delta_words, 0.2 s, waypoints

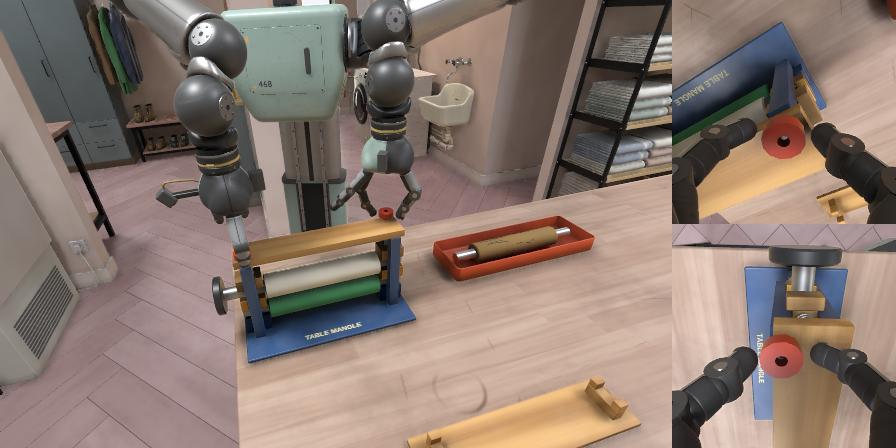R -176 331 479, 1 100 1, -37 -1 93, 35, tips 0 -27 144, 23 102 129, 0 26 146, -23 103 129. L 80 333 595, 0 100 0, 95 0 -32, 37, tips 0 28 144, 23 -98 133, 0 -26 147, -23 -99 132. Base. Camera 544, -3 52 86, 100 5 0

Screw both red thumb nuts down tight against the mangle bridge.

R right 0 ccw 28 open 1t500501500i500499500m500500500r500500500 L near 1 ccw 27t500500500i500496496m500500500r500495495 B500500500
